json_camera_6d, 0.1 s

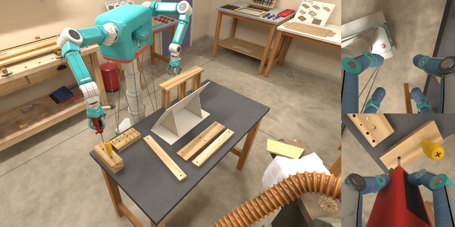R -373 57 1116, -2 76 65, -55 54 -64, 35, tips 0 -23 122, 25 0 122, 0 25 123, -24 0 122. L 30 -326 1754, -1 77 63, 100 -5 8, 56, tips 0 34 123, 34 0 123, 0 -35 123, -35 0 123. Base. Camera 1033, 1 -76 -65
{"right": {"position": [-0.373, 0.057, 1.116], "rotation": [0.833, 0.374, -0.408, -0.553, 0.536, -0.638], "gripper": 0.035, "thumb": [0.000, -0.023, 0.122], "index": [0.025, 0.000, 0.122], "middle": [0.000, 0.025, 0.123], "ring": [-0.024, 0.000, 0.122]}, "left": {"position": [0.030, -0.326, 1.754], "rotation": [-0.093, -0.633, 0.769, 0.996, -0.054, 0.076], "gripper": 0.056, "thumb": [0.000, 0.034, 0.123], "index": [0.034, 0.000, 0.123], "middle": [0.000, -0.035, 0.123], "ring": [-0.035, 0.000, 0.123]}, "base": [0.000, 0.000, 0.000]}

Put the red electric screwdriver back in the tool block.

{"right": {"position": [-0.385, 0.083, 1.127], "rotation": [0.830, 0.373, -0.414, -0.557, 0.530, -0.639], "gripper": 0.020, "thumb": [0.000, 0.010, 0.099], "index": [-0.018, 0.000, 0.087], "middle": [0.000, -0.020, 0.086], "ring": [0.019, 0.003, 0.086]}, "left": {"position": [0.030, -0.327, 1.754], "rotation": [-0.093, -0.633, 0.769, 0.996, -0.053, 0.077], "gripper": 0.055, "thumb": [0.000, 0.035, 0.122], "index": [0.034, 0.000, 0.123], "middle": [0.000, -0.034, 0.123], "ring": [-0.035, 0.000, 0.123]}, "base": [0.000, 0.000, 0.000]}
